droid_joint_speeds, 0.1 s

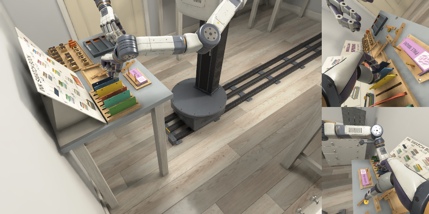R joints 92 51 -91 102 112 -41 5, 550 -85 986, -17 42 -89, 73 67 17, 96, tips 15 -10 124, 21 101 126, 4 103 125, -13 102 122, -28 100 105. L joints 70 10 -51 50 89 -73 -81, 695 4 886, 28 -16 -95, 22 97 -10, 12, tips 15 -33 124, 23 -60 126, 6 -60 126, -9 -40 66, -21 -39 59. Torso joints 622. Base. Camera 1072 717 1467, -46 -51 -72, -69 72 -6

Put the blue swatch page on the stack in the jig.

[0.00, 0.01, 0.00, 0.00, 0.00, 0.00, 0.00, 0.20, -0.002, 0.013, 0.001, 0.000, 0.000, 0.000, 0.000, 0.000, 0.000, 0.000, 0.000, 0.000, 0.004, 0.011, -0.003, -0.04, -0.05, -0.01, -0.13, -0.02, 0.01, -0.08, 0.87, 0.000, 0.000, 0.000, 0.000, 0.000, 0.000, 0.000, 0.000, 0.000, 0.000, 0.000, 0.000, 0.000, 0.000, 0.000, 0.000, 0.000, 0.000, 0.00]
